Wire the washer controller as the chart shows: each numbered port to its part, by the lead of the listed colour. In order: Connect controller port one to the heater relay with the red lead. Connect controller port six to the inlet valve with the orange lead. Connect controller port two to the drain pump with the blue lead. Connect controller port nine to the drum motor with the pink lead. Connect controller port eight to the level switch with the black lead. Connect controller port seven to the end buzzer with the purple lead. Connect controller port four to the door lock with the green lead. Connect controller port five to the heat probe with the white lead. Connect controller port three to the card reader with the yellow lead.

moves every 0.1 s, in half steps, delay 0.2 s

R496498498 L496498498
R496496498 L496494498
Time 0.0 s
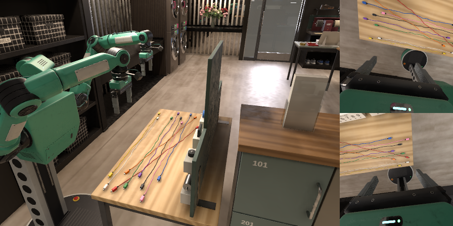C526 R447605477500600500472500404110e380567414 L463605601499600500471500404110e378566636

R496488498e504492502 L496488498e504490497
R496478498e504480502 L496478498e505478498
R496468500e504470502 L496468498e504468500
R496460498e504464502 L496460500e505462498
R496452498e503460504 L496452498e505458496
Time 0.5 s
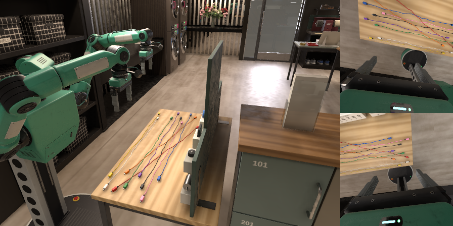C526 R447601477500600500472500404110e380563414 L463601601499600500471499404110e378561636

R496448498e504460505 L496446498e506456494
R496450498e504460505 L496448498e505456496
R498456499e504460502 L498454499e504458497
R498458499e504460502 L498456499e505458498
R496456498e504460502 L496456498e505458498
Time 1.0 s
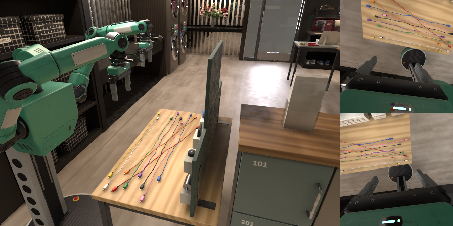C526 R447588477500600500472500404110e380551414 L463588601499600500471499404110e378550636

R496458498e504460502 L496458498e504458497
R496458498e504460502 L496456498e504458497
R496454498e504460502 L496454498e504458497
R496456498e504460502 L496456498e505458498
R496456498e504460502 L496456498e505458498
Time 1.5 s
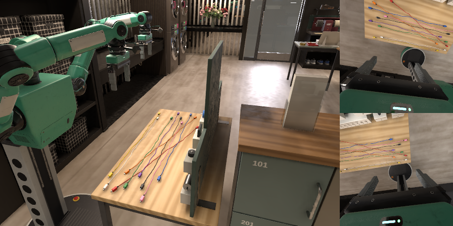C526 R447577477500600500472500404110e380540414 L463577601499600500471499404110e378539636

R496458498e504460502 L496456498e505458498
R496458498e504460502 L496456498e504458497
R496456498e504460502 L496456498e504458497
R496458498e504460500 L496458498e505458498
R496458498e504460500 L496456498e505458498
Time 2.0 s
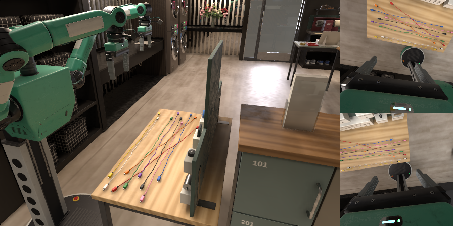C526 R447565477500600500472500404110e380529414 L463565601499600500471499404110e378527636

R496456498e504460502 L496454498e504456497
R496456498e504460502 L496454498e504458497
R496458498e504460502 L496458498e505458498
R496456498e504460502 L496456498e505458498
R496456498e504460502 L496456500e504458497
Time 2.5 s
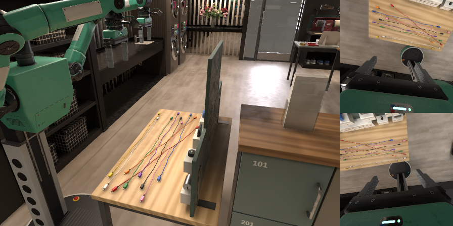C526 R447554477500600500472500404110e380517414 L463554601499600500471499404110e378516636

R496462498e504462500 L496460498e504460500
R496472500e504464497 L496470498e504464502
R496482498e503478499 L496482498e504476500
R496492498
hold
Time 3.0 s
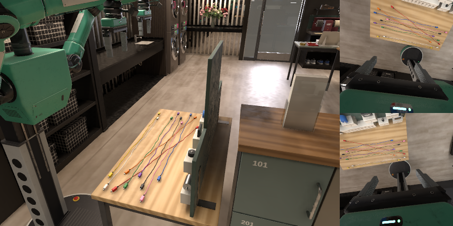C526 R447546477500600500472500404110e380508414 L463546601499600500471500404110e378506636

hold
hold
hold
B500501500
B501506500
B502514500
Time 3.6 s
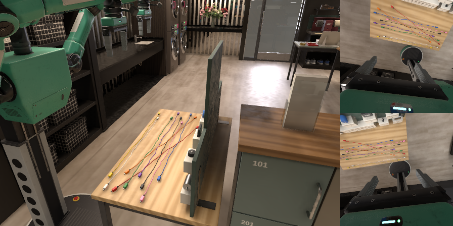C526 R447546477500600500472500404110e380508414 L463546601499600500471499404110e378507636

B503524499
B503533499
B505542499
B506549499
B506555499
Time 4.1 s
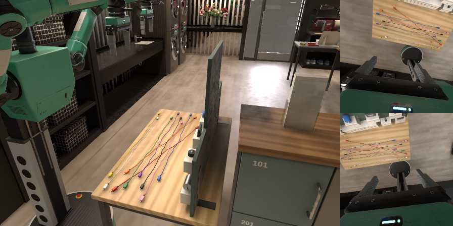C526 R452546487500600500471501404110e386508427 L468546610499600500471500404110e384507649

B506559498
B507562498
B508564498
B508564499
B507563499
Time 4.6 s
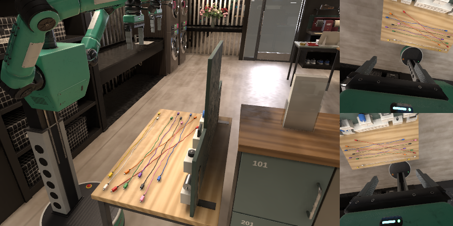C526 R464546515500600500471500404110e398508456 L481546639499600500470500405110e397507678

B506560499
B506555498
B506549499
B505542499
B504534499
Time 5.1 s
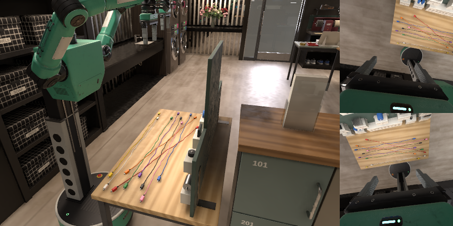C526 R476546543500600500470500404110e408508479 L493546666499600499470499405110e408507702

B503525499
B502515500
B501506500
hold
hold
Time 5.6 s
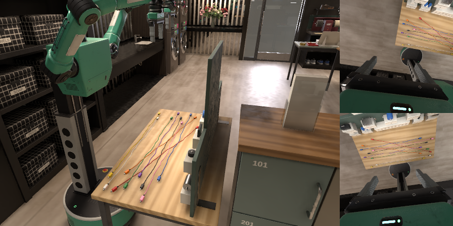C526 R483546557500600500470500405110e414508494 L500546681499600499469499405110e415506717

hold
hold
hold
hold
hold
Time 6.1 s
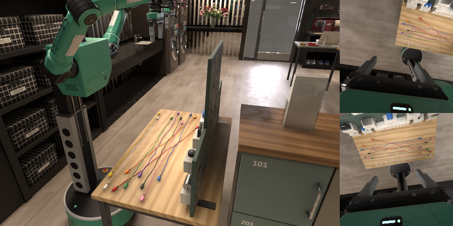C526 R482546556500600500470500405110e414508495 L500546680499600500469500405110e416507717

hold
hold
hold
L495500504500498500500
L493504512500494500500
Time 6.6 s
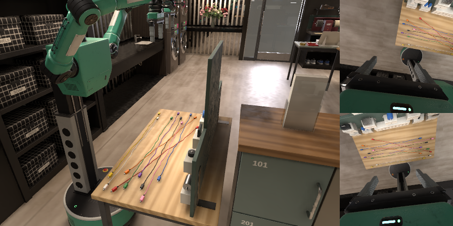C526 R482546556500600500470500405110e414508495 L500546680499600500469500405110e415507717

L489508519500490500500
L485514528502484501500e494516519
L482518538502478501500e490524526
L479526548502472501500e485528531
L476534553501468503500e483534536
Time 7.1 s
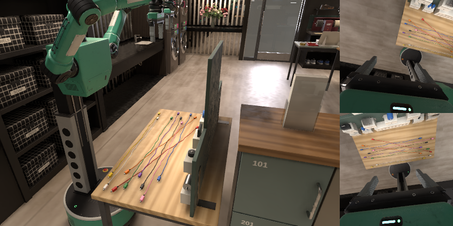C526 R482546557500600500470500405110e414508495 L498549685499600500478500402110e413510722

L472544555501466503500e482542541
L472556555501462503500e482552545
L474574552500460504500e488562548
L481598544497462505500e496576550
L490626526493466508500e507588549
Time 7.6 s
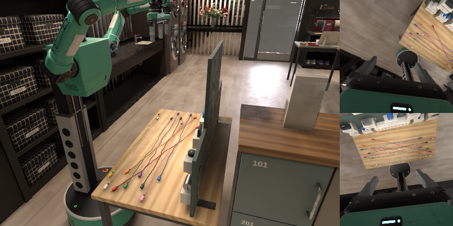C526 R482546557500600500470500405110e414508495 L492561700497600500510500401110e407523734

L498648504489474508500e518598546
L500660479486480508500e526602539
L498664458486484508500e536608531
L495660443488484509500e542612523
L493650434493482512500e549616515
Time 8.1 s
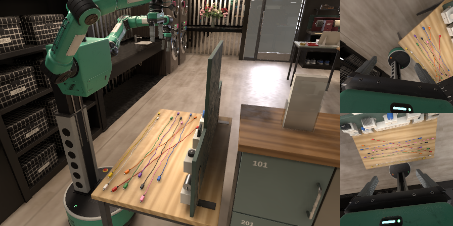C526 R483546557500600500470500405110e414508494 L491599702490599489536493407110e411549745

L494638435501482514500e559620505
L498626433508482514500e568614492
L501612423512484511500e574606481
L502604412516486509500e582598467
L504588404520490504500e588584455
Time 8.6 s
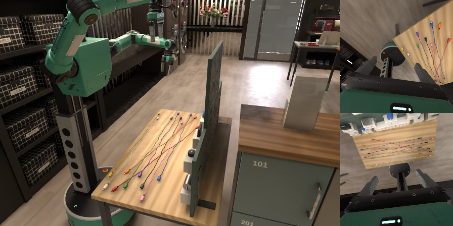C526 R482546557500600500470500405110e414508494 L491637685481597486552498414110e426579745

L506572396524494497500e594568444
L506560396524498493500e594552437
L508548397523500487500e593534430
L510536403523500483500e592520423
L511524408523502478500e587510420
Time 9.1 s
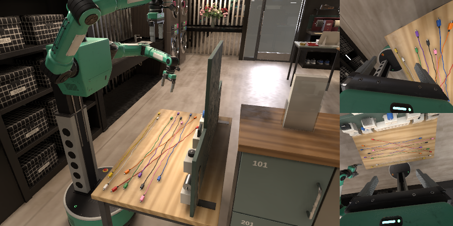C526 R483546557500600500470500405110e414508494 L493658659481598504557514419110e451595730

L514514416523502474500e581498419
L515506422521502470500e575490418
L515500431519504469500e565482422
L515494440516504470500e557476424
L515490447514504471500e549472431
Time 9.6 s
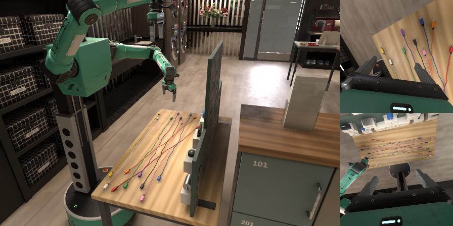C526 R482546557500600500470500405110e414508495 L497664637503597525560518422110e471594709

L515486456511504472500e540470440
L514484462510504474500e534470441
L513486468508504477500e528472449
L510486474506504481500e521478457
L509486480504502484500e515484467
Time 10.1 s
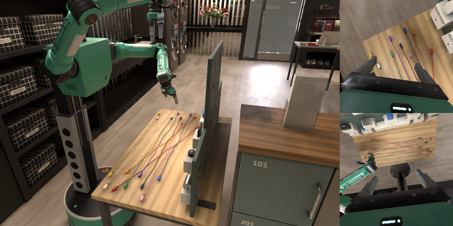C526 R482546557500600500470500405110e414507495 L502662624528589535561512422110e482586693

L505490487502502488500e511484476
L502494492502502492500
hold
hold
hold
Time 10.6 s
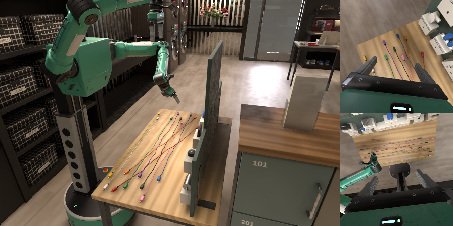C526 R482546557500600500470500405110e414507495 L504660621539584537561507421110e484583688

hold
hold
L494496499
hold
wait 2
R491512491498504499460 L502500496501498498460
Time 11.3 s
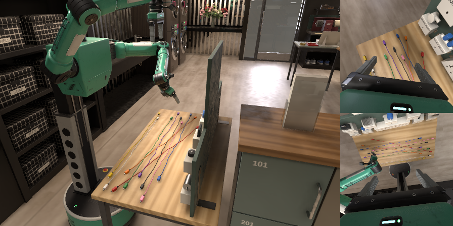C526 R482546557500600500470500405110e414507495 L503659621539584537560507421110e484583688

R488526480496510498460 L508504493501498498460
R483540468494516499460 L512506491501498498460
R479554459490522497460 L514508487499496497460
R473572449489528496464e479504468 L518510485499496497464
R468582442487532495500e475504466 L520512484502494496500
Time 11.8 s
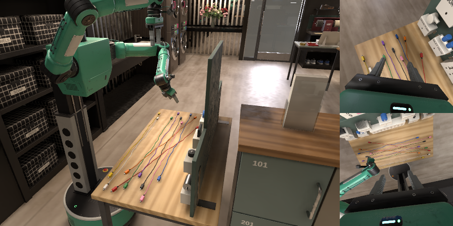C526 R480555551502600495459496409044e412508489 L506661619539584538562506422042e485584686

R466586438486534497500e479506468 L523512483502494496500
R467588436486536497500e484508471 L526514482500494496500
R468588437484536496500e488508475 L528516481500494496500
R467588439484534496500e491510479 L528516481500494496500
R466588441484534496500e495510484 L528516481500494496500
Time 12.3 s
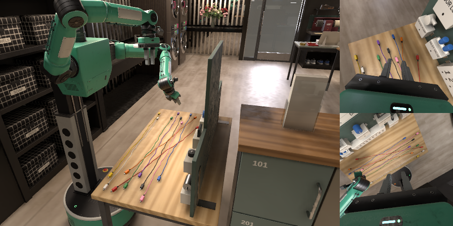C526 R472578535502598481433487427029e405509481 L514665614539582541567505426028e487587679

R466586441487534495500e499512486 L528516481501494494500
R465586440487534495500e505516482 L528516481501494494500
R465586440484534496500e516542466 L527514483502494496500
R466588441484534496500e525568450 L528516481502494496500
R469588440486534497500e525580445 L528516481500494496500
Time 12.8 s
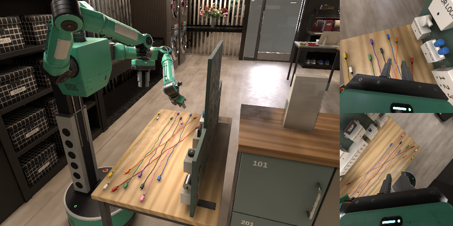C526 R464602518498595468413483454029e405514475 L522670610540580545571503430028e489590670

R467588439486534497500e523590442 L528516481500494496500
R464588441484534496500e520592447 L527516483500494496500
R463588443485534494500e513592450 L525518484500496496500
R465586442485534494500e507582458 L524518486500496496500
R465586442484534496500e505586462 L523520487
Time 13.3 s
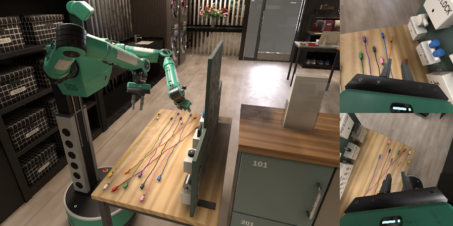C526 R456627502489590458402482487029e410536460 L530675604540578548575501434028e490594662

R466586445484534496500e502582467 L523522487501498498500
R466588445484534496500e496588466 L521524491501498498500
R467586443485534494500e494576474 L518524492501498498500
R465586442485534494500e494568481 L515524493499498497500
R466586445487534495500e488578480 L515524493
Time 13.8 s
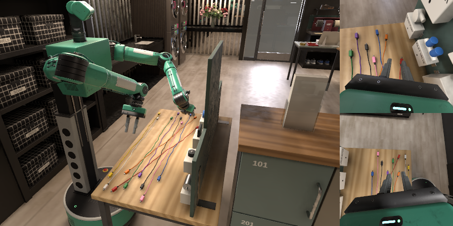C526 R448651486478584451403487521029e409558451 L536682601540577550577501436028e489598655

R465586447486534497500e487582482 L515526494
R465586447486534497500e489572487 L515528494
R469584449487530495500 L515526494
R471582452489524496500e481568489 L514524496e494516474
R474578456491518495500e480566491 L511520497e495510472
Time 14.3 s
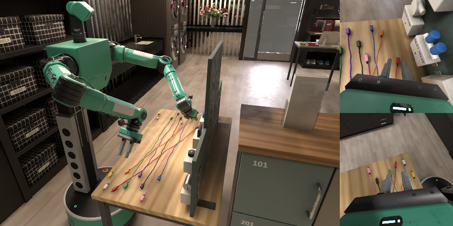C526 R439675471465579450414495551029e405577446 L541690599540577550577500437028e488604649

R474576461493514496500e477568492 L508518498501500498500e494514474
R479564468495510497500e481558497 L508514498
R484548475496508498500e491536500 L505508498
R492526486 L502504501
hold
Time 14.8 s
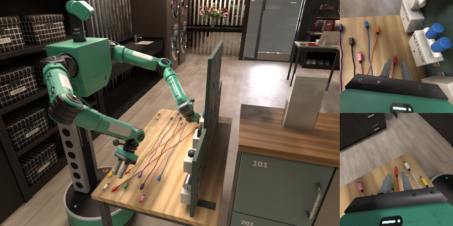C526 R434693460460577450422500563029e399592444 L544694598541576550578500437028e487606645

hold
hold
hold
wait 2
R498496504 L500498504
hold
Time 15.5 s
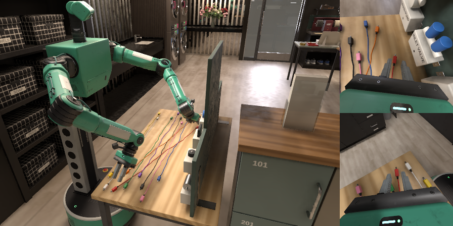C526 R433694460460577450422500563029e399592444 L544695598541576550577500437028e487606645

R498496504
hold
hold
R493512496 L502516508
R490528490500502500500 L505534516
R485538485 L507544520
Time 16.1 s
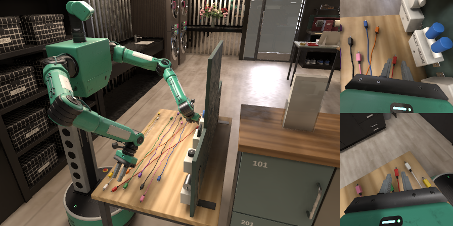C526 R433694460460577450422500563029e399592444 L544695598541576550577500437028e487607645

R487538486500502500500 L508542518
R488534489 L505538516499500502500
R492526493e498522504 L503526511
R494514499e498518504 L502514505
Re501508503
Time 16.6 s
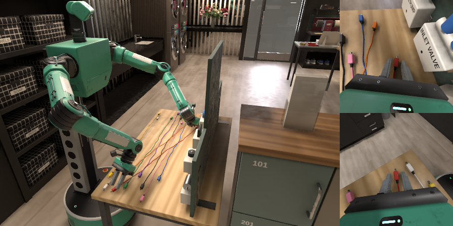C526 R431703456459577451423500564029e399597444 L546705602540577550578500437028e485613644

hold
hold
R499498502500500500472 L498498504500500500472
hold
hold
